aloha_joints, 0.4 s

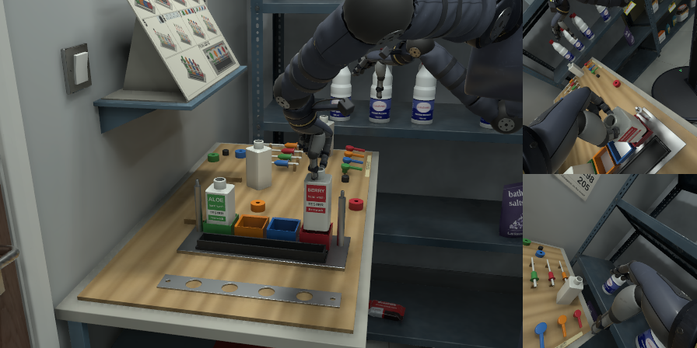R joints 11 13 -20 127 -19 -81 34, 539 -200 268, 41 -11 -91, 88 -23 42, 96, tips 15 -12 123, 21 106 124, 4 106 125, -13 107 122, -28 104 102. L joints 20 97 -53 120 121 -40 -76, 323 337 191, 0 0 -100, -24 97 0, 13, tips 15 -26 124, 15 -63 125, 7 -45 63, -10 -43 56, -22 -42 51. Torso joints 844. Base. Camera -342 1260 610, 63 -70 -35, -75 -67 -1
[0.354, 1.688, -0.926, 2.100, 2.117, -0.695, -1.321, 0.13, 0.015, -0.026, 0.124, 0.015, -0.063, 0.125, 0.007, -0.045, 0.063, -0.010, -0.043, 0.056, -0.022, -0.042, 0.051, 0.195, 0.229, -0.346, 2.209, -0.338, -1.421, 0.592, 1.00, 0.015, -0.012, 0.123, 0.021, 0.106, 0.124, 0.004, 0.106, 0.125, -0.013, 0.107, 0.122, -0.028, 0.104, 0.102, 0.844, 0.000, 0.000, 0.000]

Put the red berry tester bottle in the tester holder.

[0.326, 1.624, -0.939, 2.061, 2.045, -0.678, -1.301, 0.00, 0.016, -0.043, 0.119, 0.017, -0.046, 0.119, 0.007, -0.045, 0.062, -0.011, -0.044, 0.055, -0.021, -0.041, 0.051, 0.195, 0.229, -0.346, 2.208, -0.338, -1.421, 0.592, 1.00, 0.015, -0.012, 0.123, 0.021, 0.106, 0.124, 0.004, 0.106, 0.125, -0.013, 0.107, 0.122, -0.028, 0.104, 0.102, 0.844, 0.000, 0.000, 0.000]
